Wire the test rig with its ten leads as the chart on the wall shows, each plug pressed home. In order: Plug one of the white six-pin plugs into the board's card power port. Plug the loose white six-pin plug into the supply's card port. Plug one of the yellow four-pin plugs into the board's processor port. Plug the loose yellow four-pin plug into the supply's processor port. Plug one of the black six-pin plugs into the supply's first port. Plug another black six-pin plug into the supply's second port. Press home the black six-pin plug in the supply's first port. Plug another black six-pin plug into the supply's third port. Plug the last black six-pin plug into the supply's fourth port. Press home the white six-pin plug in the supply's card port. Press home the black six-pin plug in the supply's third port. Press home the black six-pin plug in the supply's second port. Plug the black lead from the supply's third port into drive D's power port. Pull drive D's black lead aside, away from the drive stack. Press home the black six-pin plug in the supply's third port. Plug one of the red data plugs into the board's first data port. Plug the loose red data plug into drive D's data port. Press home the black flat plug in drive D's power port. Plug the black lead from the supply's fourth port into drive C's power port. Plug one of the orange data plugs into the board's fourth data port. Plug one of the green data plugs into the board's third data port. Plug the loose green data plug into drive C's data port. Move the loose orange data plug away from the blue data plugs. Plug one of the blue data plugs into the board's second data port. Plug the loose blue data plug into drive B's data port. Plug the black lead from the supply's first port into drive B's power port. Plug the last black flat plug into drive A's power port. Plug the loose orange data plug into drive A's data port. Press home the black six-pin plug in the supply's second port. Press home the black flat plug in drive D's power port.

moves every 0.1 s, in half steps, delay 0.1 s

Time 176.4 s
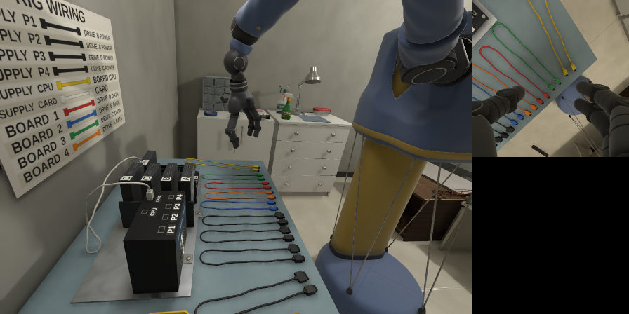C524 R511564446519597514561477576079t500448677i515550678m485550678e557422361

R543552567503464503500
R542552568503464503500
R542552568503462503500
R544552568504462504500
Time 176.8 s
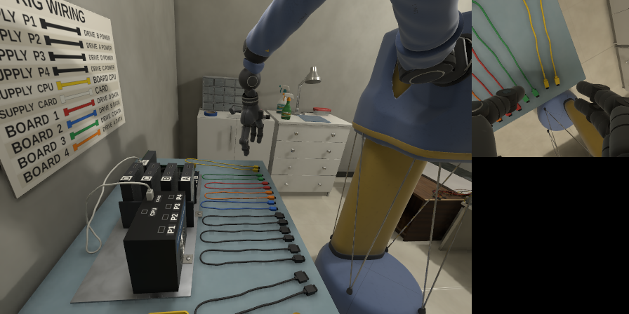C524 R519576461512597520538477590080t500448677i515550678m485550678e552435359

R544552566503464506500e463550519
R543552567501464504500e456546532
R533538554503472503500
R518516527
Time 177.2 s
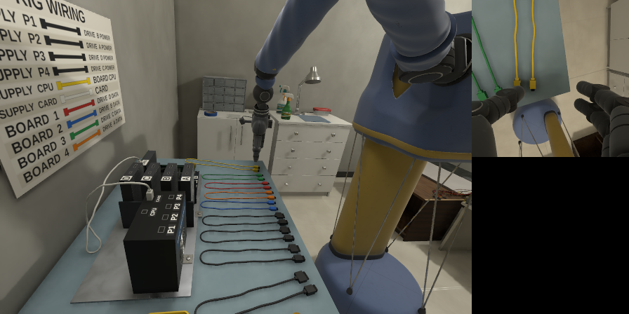C524 R528588475504597523513476596080t500448677i515550678m485550678e543446363

R506500506
R503496500500500500500
hold
hold
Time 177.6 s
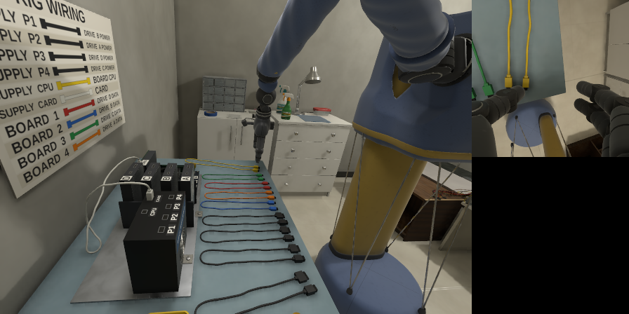C524 R529589476503597524510476596080t500448677i515550678m485550678e542449364

R483520503
R467538504
R473538504
R490526504499500501500
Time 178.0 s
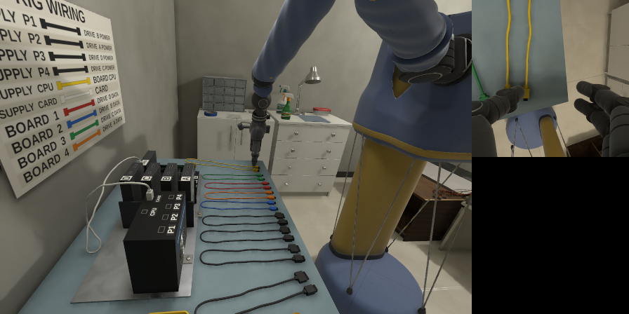C524 R525594477503597524510476596080t500448677i515550678m485550678e539451366

R501518504
R503512509
R503506517
R501504527
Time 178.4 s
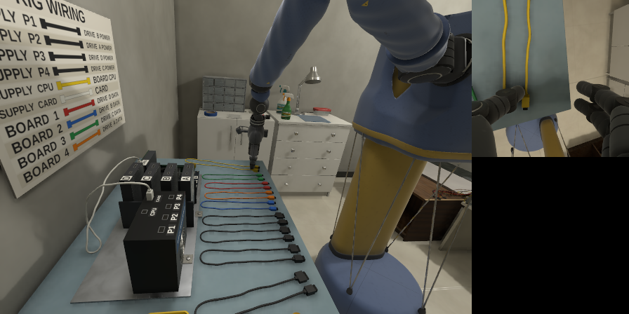C524 R524598478503597523510477597080t500448676i515550678m485550678e537453369

R501504533
R502504534
R502502534t500503500
R502500534t500503501
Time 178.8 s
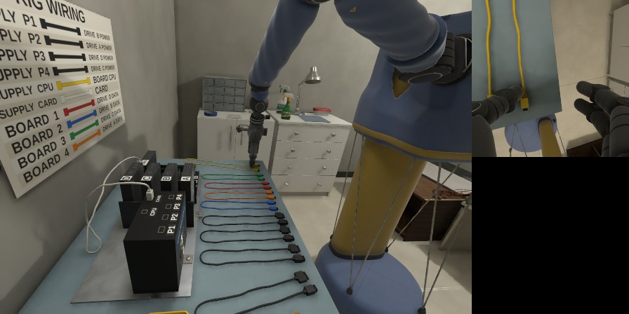C524 R524598484502598522510478597082t500446676i515550678m485550678e533455374

R503492525t500504501
R503478517
R503446509t500501500
R503424503t500499500
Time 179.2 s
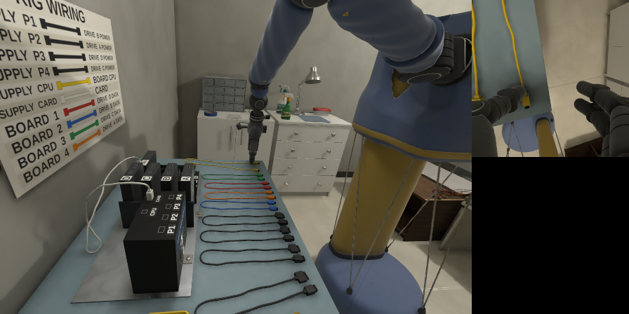C524 R524595488503597523510477597078t500449677i515550678m485550678e532456376

R503444500
hold
hold
hold
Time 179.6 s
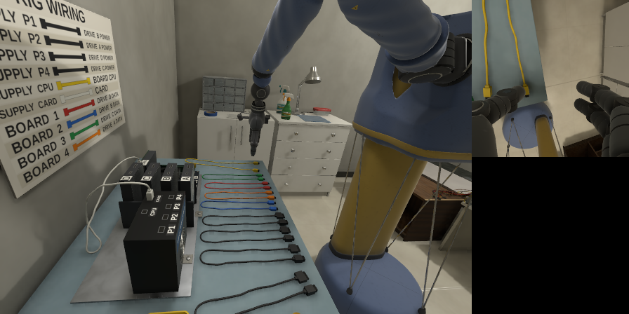C524 R524586488502597524510476597079t500449677i515550678m485551678e535453372

hold
hold
hold
R500498503
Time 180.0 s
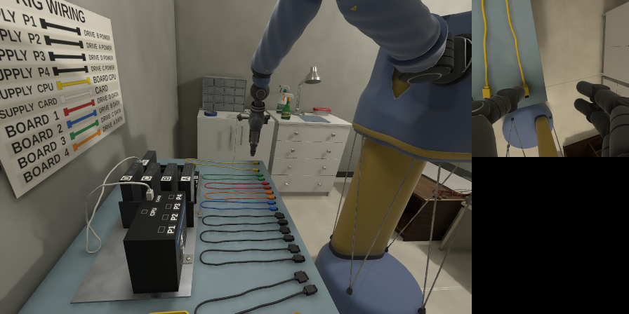C524 R524586488503597524510476597079t500449677i515550678m485551678e535453372

R500500503
hold
hold
hold
R504510490491492503500t500508493i500492493m500492493
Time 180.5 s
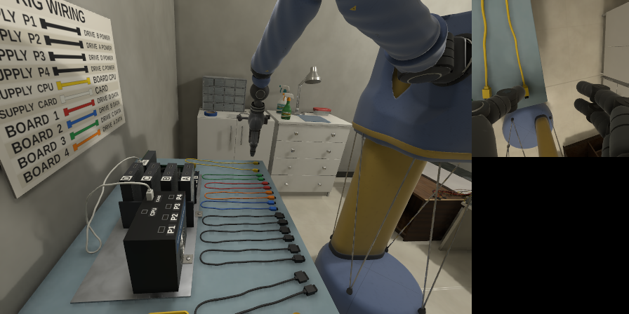C524 R524587488503597524510476597079t500449677i515550678m485551678e535453372

R506524480483482505500t500512487i500488487m500488488
R506530477479480507500t500512485i500486484m500487484
R506528477477480505500t500511488i500488489m500488489
R507528476477480505500i500489495m500489494
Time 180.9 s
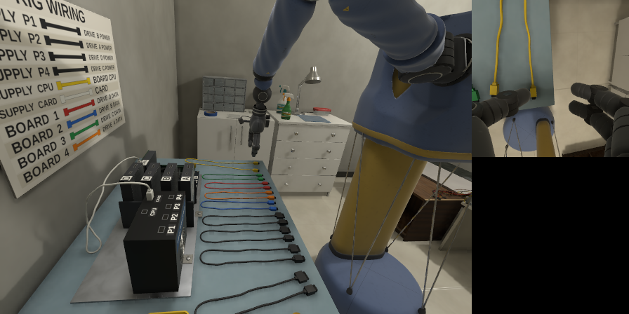C524 R524591484498599514501486599054t500461665i515537665m485538666e532453378

R507528479479480504500t500505497i500490498m500490498
R504516487486488503500t500503499i500494499m500494499
Rt500503500i500496500m500495500
Rt500506501i500498500m500497500
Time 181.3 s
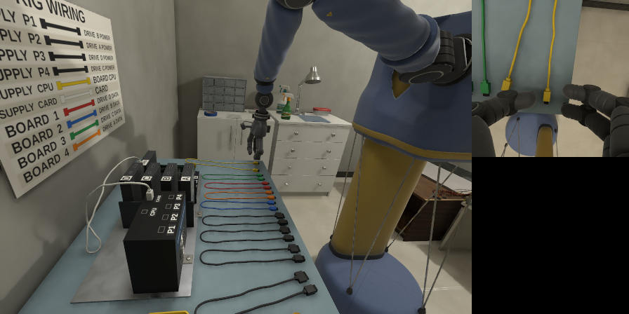C524 R525597479495600500488499599034t500469658i515525660m485526660e527455386

Rt500504500i500499500m500499500
Rt500507498i500496498m500497498
Rt500500499i500499500m500499500
R501500504t500503499i500496499m500496499
